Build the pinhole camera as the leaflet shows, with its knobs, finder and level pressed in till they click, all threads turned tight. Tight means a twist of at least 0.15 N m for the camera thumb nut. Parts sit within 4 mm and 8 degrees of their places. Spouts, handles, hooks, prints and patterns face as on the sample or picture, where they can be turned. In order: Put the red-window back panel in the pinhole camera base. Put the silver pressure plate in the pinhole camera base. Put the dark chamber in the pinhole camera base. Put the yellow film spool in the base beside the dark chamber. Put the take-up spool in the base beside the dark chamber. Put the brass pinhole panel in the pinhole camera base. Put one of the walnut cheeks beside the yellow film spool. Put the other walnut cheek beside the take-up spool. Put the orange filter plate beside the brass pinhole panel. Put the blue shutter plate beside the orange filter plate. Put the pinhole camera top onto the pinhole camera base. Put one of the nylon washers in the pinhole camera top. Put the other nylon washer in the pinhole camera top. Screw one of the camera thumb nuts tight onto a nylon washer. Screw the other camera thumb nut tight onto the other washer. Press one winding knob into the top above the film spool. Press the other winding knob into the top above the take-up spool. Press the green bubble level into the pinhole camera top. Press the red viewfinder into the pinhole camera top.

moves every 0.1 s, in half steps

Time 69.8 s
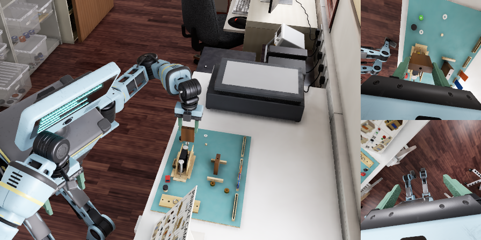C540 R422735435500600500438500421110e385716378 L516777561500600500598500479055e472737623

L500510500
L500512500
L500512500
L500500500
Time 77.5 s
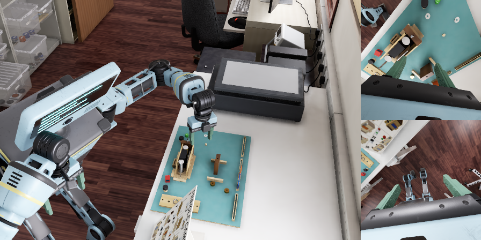C540 R422735435500600500438500421110e385716378 L531783550500600499588500548072e485739614

L558504455502416500500
L552506459500424498500
L548510464500432498500e536508460
L542512470500442500500e530504463
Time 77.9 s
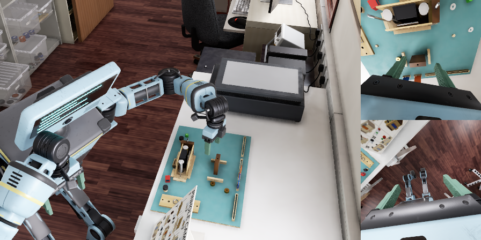C540 R422735435500600500438500421110e385716378 L542784542500600500550500587072e495743603

L535514474500452498500e526504467
L527518479500462498500
L521516485500470498500
L512514493500482500500
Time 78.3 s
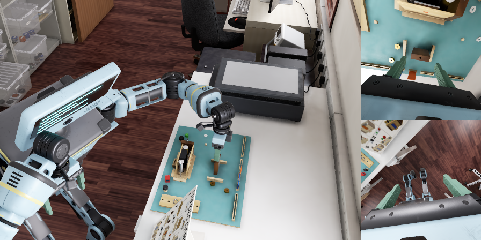C540 R422735435500600500438500421110e385716378 L548788538500600500525500597072e500744597

L504510496500492500500
hold
L500502500
hold
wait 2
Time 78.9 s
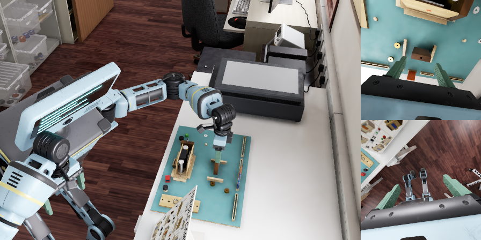C540 R422735435500600500438500421110e385716378 L548789537500600500523500597072e500744597

L500516500
L500534500
L500540500
L500538500
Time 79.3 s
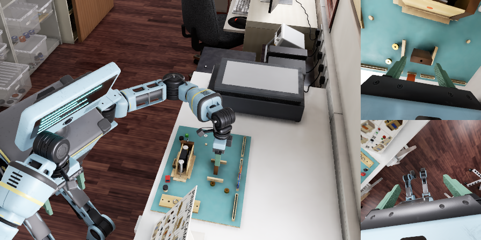C540 R422735435500600500438500421110e385716378 L548794537500600500523500597072e500746597

L500530500
L498520500
L500508500
L500502500
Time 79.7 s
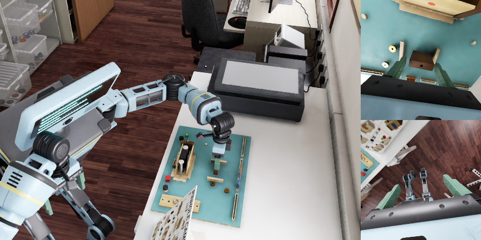C540 R422735435500600500438500421110e385716378 L548799537500600500523500597072e500747597

L500500500500500500460
L500500500500500500460
L500500500500500500460
L500500500500500500460
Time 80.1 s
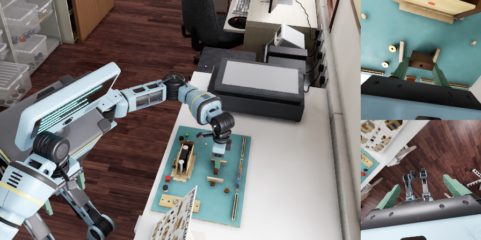C540 R422735435500600500438500421110e385716378 L548799537500600500523500597055e500747597

L500500500500500500490
L500500500500500500490
L500500500500500500490
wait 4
L500486500500502500500
L496472500500504500500
L486458495500516500500
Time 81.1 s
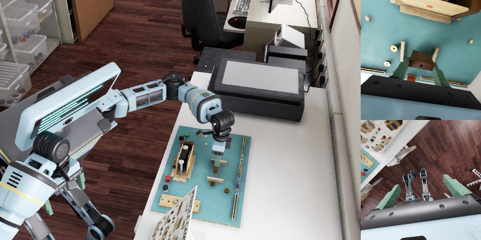C540 R422735435500600500438500421110e385716378 L547795537500600500526500597055e500746598

L472450491500530500500
L457442486500550500500
L443438483500564500500
L431438480500576502500
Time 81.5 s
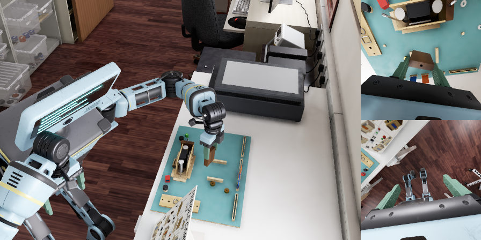C540 R422735435500600500438500421110e385716378 L537783534501600500562500579055e499744599

L425442478500584502500
L425448476500584502500
L425454476500582500500e502488498
L431464478500576500500e504486494
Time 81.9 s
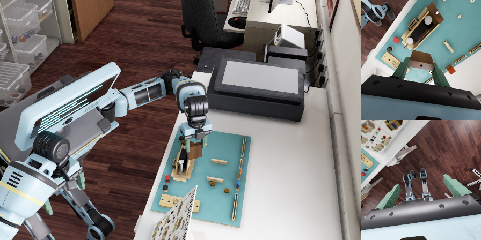C540 R422735435500600500438500421110e385716378 L521772529501600500596499527055e498741599

L439472483500568502500
L449482485500560502500
L457492486500550502500
L469506488500536502500
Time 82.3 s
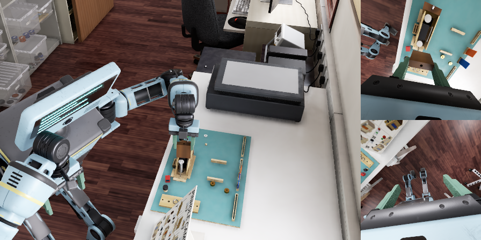C540 R422735435500600500438500421110e385716378 L510769526500600500599500485055e499740598

L480518493500522500500
L490518497500510500500
L496512500
L500506500
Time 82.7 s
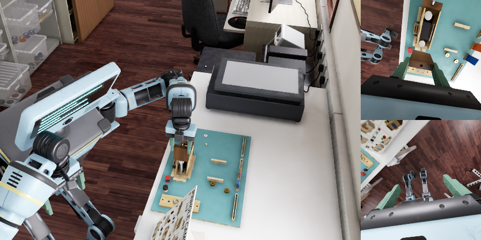C540 R422735435500600500438500421110e385716378 L508772525500600500598500478055e499741598

hold
hold
L500500500
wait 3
L500502500
L500506500
L500510500
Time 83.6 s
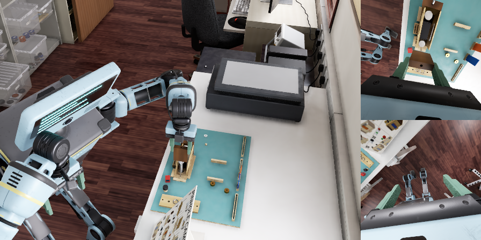C540 R422735435500600500438500421110e385716378 L508773525500600500598500479055e499741598

L500510500
L500510500
L500512500
L500512500
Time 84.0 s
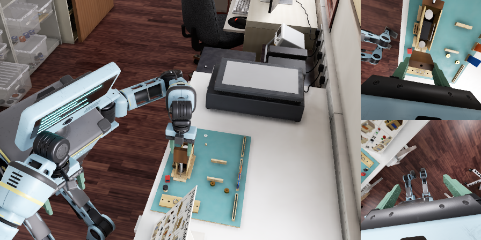C540 R422735435500600500438500421110e385716378 L508775525500600500598500479055e499742599

L500510500
L500510500
L500510500
L500512500
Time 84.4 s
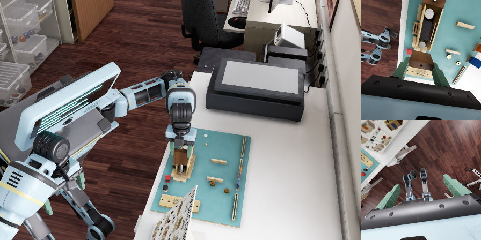C540 R422735435500600500438500421110e385716378 L508777525500600500598500479055e499742599

L500512500
L500512500
L500510500
L500510500
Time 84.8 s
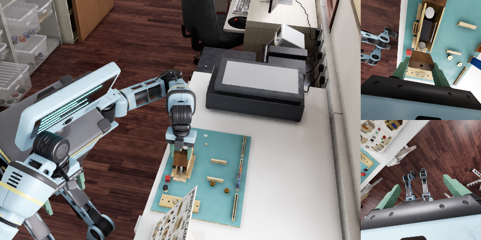C540 R422735435500600500438500421110e385716378 L508780525500600500598500479055e498743600

L500512500
L500512500
L500512500
L500510500
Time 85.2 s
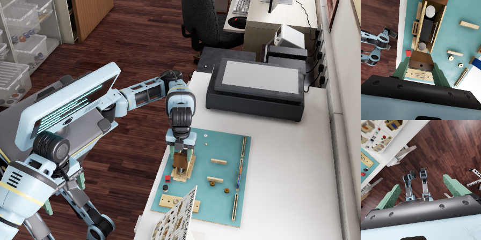C540 R422735435500600500438500421110e385716378 L508783525500600500598500479055e498743600

L500510500
L500510500
L500512500
L500512500
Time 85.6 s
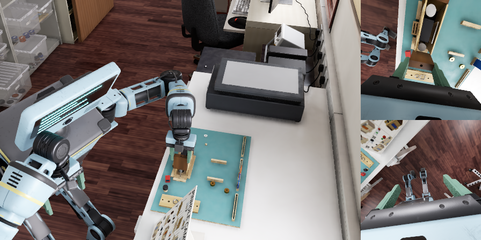C540 R422735435500600500438500421110e385716378 L508785525500600500598500479055e498744600

L500512500
L500510500
L500510500
L500510500
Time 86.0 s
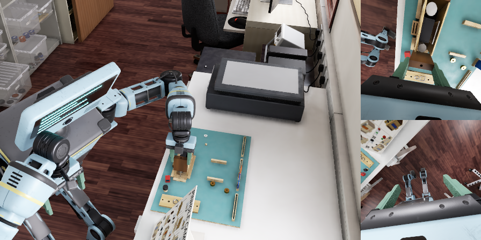C540 R422735435500600500438500421110e385716378 L508787525500600500598500479055e497744601

L500512500
L500512500
L500512502
L500510500
